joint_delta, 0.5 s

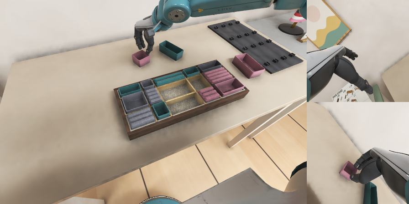R joints 127 41 -118 98 -109 42 -128, 654 -175 81, 11 4 -99, 95 30 12, 24, tips 16 27 124, 21 66 125, 4 67 125. L joints 30 109 36 133 82 -66 59, 460 302 376, 57 0 -82, -82 1 -57, 96, tips 15 12 123, 21 -106 124, 4 -106 125. Torso joints 171. Base. Head -22 54. Camera 198 -27 393, 55 -22 -81, -37 -93 0

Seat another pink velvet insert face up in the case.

R491499501492492484494493t500503500i500497500m501499500 L500499500500500500500500t500500500 B500500500
